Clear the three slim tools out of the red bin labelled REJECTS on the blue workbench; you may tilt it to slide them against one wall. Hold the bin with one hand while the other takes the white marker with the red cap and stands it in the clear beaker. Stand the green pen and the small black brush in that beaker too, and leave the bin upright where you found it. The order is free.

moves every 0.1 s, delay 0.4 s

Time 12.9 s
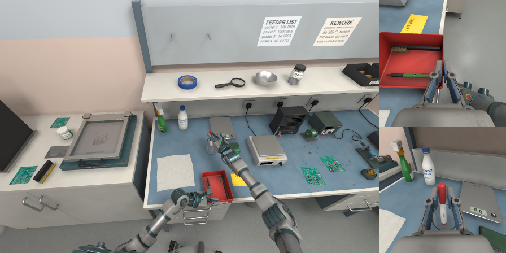C547 R532695409460516590591495541019e582671286 L532719317581557511513500401003e433702255

hold
R499498498500500500510
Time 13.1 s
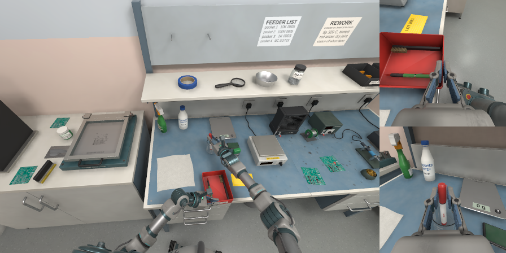C547 R532701409460516590591495541019e580671287 L532719317581557511513500401003e433702254

hold
hold
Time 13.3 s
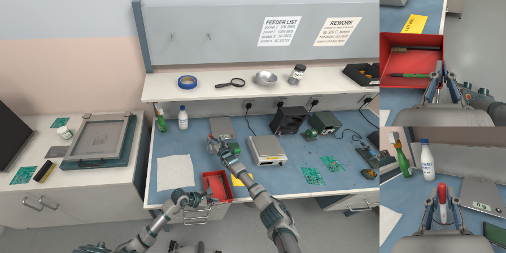C547 R533701409460517590591495541019e580671287 L532719317581557511513500401003e433702254

hold
R500498497499500499500
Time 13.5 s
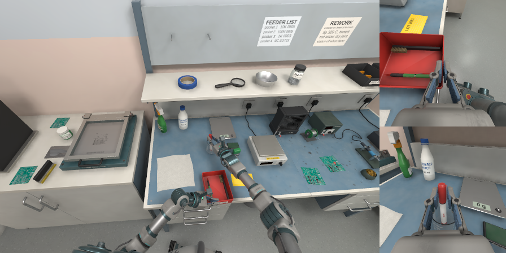C547 R533701409460517590591495541019e580671287 L532719317581557511513500401003e433702255

R502497491494501498500
R505496484489501497500
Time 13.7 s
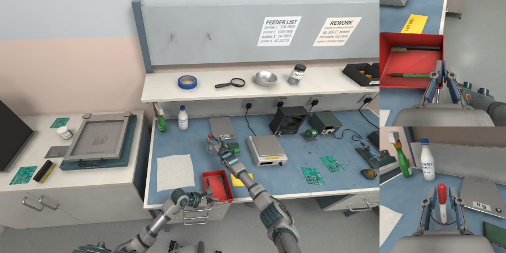C547 R532701409460517590591495541029e580671287 L532719317581557511513500401003e433702255

R508495478485501496500
R509495475483501495503
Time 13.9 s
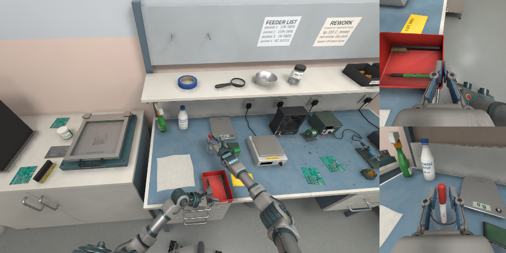C547 R532701409460517590591495541029e580671287 L532719317581557511513500401003e433702255

R508498471483502495500e511505489
R507501465483503495500
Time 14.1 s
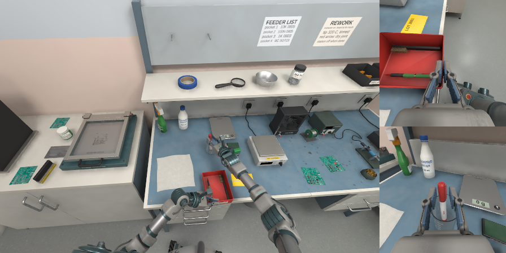C547 R533701407461523589591496541029e581673285 L532719317581557511513500401003e433702254

R505504459482503494500
R503507455482503494500
